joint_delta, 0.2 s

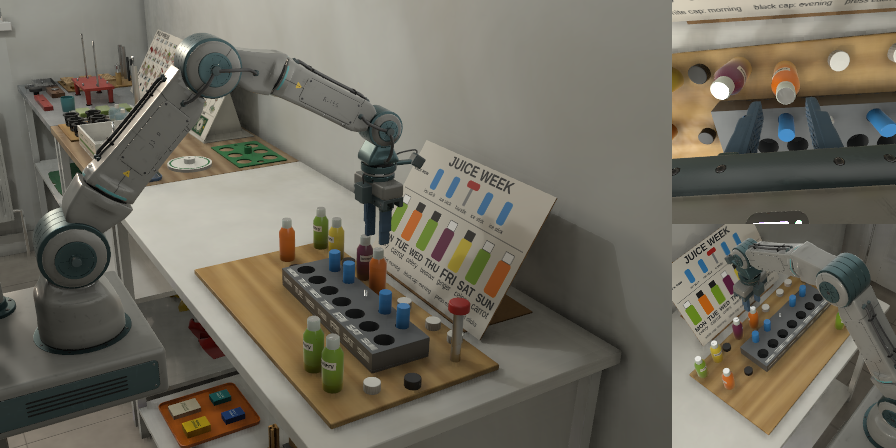R joints 4 36 -2 83 1 61 -6, 636 -53 984, 1 0 -100, 1 -100 0, 42. Torso joints 508. Base. Camera -107 -1207 1576, 45 80 -38, 87 -49 1

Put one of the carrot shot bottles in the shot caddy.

R501507500502500491499500
